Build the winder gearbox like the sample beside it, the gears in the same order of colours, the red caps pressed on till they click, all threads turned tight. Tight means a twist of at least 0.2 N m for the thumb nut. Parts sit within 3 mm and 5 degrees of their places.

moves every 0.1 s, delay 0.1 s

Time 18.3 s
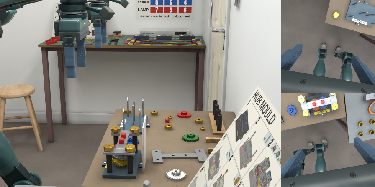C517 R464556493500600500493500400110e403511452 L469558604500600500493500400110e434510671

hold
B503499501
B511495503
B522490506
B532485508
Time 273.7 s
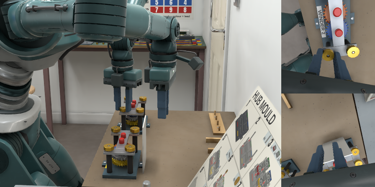C517 R517585493500600500476500403021e486515427 L489601553499600500578501438025e504500610

L500500500500558500500
L500500500500558500500e500498499
L500500500500558500500
L500500500500558500500
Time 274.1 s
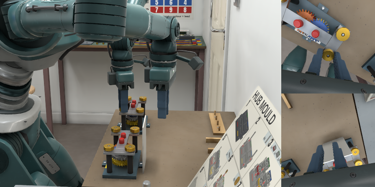C517 R517585493500600500476500403021e486515427 L489601553499600500502500400025e504499610

L500500500500557500500e499498498
L500500500500557500500
L500500500500557500500
L500500500500558500500
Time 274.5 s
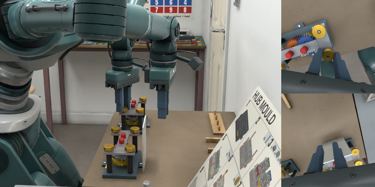C517 R517585493500600500476500403021e486515427 L489601553499600500424500434025e504499610

L500500500500558500500e499498496
L500500500500555500500
L500500500500538500500
L500500500500518500510e498491492
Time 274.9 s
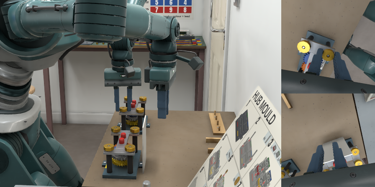C517 R517585493500600500476500403021e486515427 L489601553499600500401499511025e504498610

L500500500500506500508
L500500500500497500500
L500500500500476500500
L500500500500456500500
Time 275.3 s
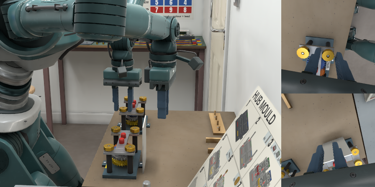C517 R517585493500600500476500403021e486515427 L489601553499600500401499513033e503496608

L500500500500446500500
L500500500500442500500
L500500500500442500500e500500500
L500500500500441500500
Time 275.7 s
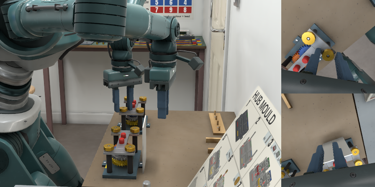C517 R517585493500600500476500403021e486515427 L489601553499600500423500436033e503497608

L500500500500442500500
L500500500500442500500e500500500
L500500500500441500500
L500500500500441500500e500500500
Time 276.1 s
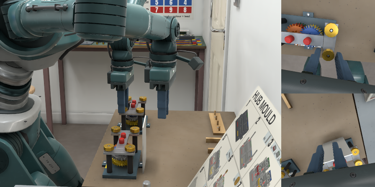C517 R517585493500600500476500403021e486515427 L489601553499600500491500400033e504497609

L500500500500442500500
L500500500500442500500e500500500
L500500500500441500500
L500500500500442500500e499497498
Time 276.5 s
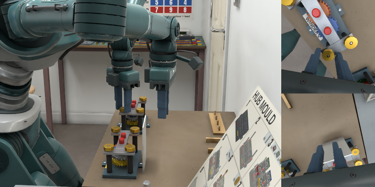C517 R517585493500600500476500403021e486515427 L489601553499600501572501431033e504498609

L500500500500442500500
L500500500500442499500
L500500500500442499500
L500500500500441500500e500500500
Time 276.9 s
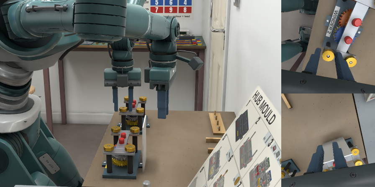C517 R517585493500600500476500403021e486515427 L489601553500600501597500524033e504498609

L500500500500442500500
L500500500500442500500e500499499
L500500500500442500500
L501500500500441500500
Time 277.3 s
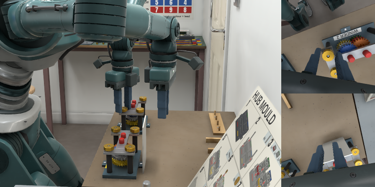C517 R517585493500600500476500403021e486515427 L489601553499600501543500591033e504497609

L500500500500441500500e500501501
L500500500500442500500
L500500500500442500500e499498498
L500500500500445500467
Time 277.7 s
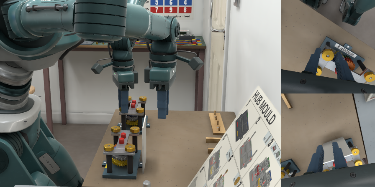C517 R517585493500600500476500403021e486515427 L489601553499600500456499590033e503497609

L500500500500466500500
L500500500500489500500
hold
hold
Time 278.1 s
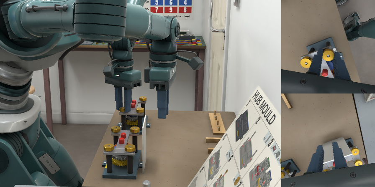C517 R517585493500600500476500403021e486515427 L489601553499600500423499564023e504498609

hold
L500500500500524500500
L500500500500549500500
L500500500500557500500e499498496
L500500500500557500500
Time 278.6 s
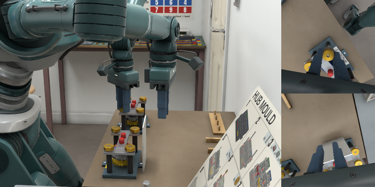C517 R517585493500600500476500403021e486515427 L489601553499600500461499592023e503497609

L500500500500557500500
L500500500500557500500
L500500500500557500500
L500500500500558500500e500498498
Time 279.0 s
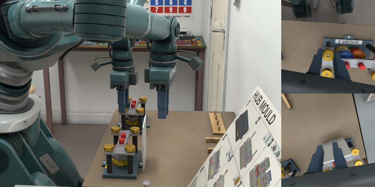C517 R517585493500600500476500403021e486515427 L489601553499600500546500589023e504498609

L500500500500558500500
L500500500500558500500
L500500500500558500500
L500500500500558500500e499498499
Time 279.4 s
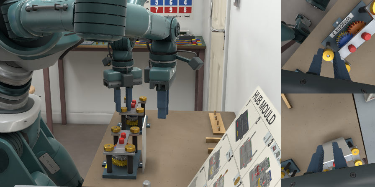C517 R517585493500600500476500403021e486515427 L489601553499600501598501521023e504498609

L500500500500557500500
L500500500500557500500
L500500500500558500500e500499499
L500500500500558500500
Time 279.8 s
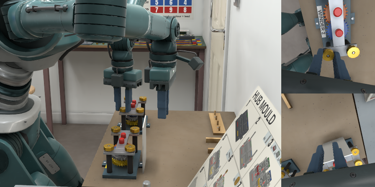C517 R517585493500600500476500403021e486515427 L489601553499600501578501438023e503497608

L500500500500557500500
L500500500500557500500
L500500500500558500500e500498499
L500500500500558500500
